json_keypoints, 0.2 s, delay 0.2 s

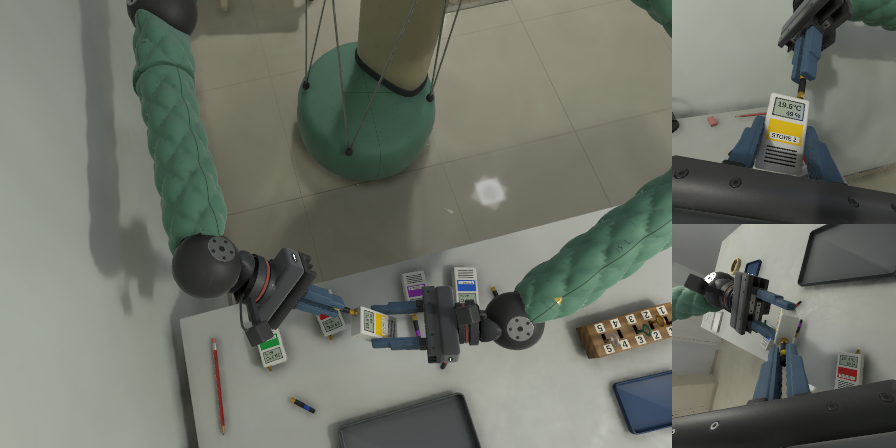R 763 486 208, -39 71 -59, 82 -3 -57, 7. L 735 559 163, 65 -74 -17, -75 -61 -24, 44. Camera 845 560 923, -25 -21 -95, -65 76 0
{"right": {"points": [809.0, 401.1, 278.7, 751.6, 486.5, 215.4, 773.8, 485.7, 200.0]}, "left": {"points": [656.1, 647.8, 183.8, 710.5, 539.7, 155.5, 758.8, 579.0, 171.2]}}

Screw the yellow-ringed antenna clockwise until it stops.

{"right": {"points": [809.5, 401.3, 277.9, 745.6, 486.8, 219.1, 780.6, 486.6, 195.9]}, "left": {"points": [656.5, 647.6, 184.0, 714.5, 542.6, 156.7, 755.3, 575.8, 170.0]}}
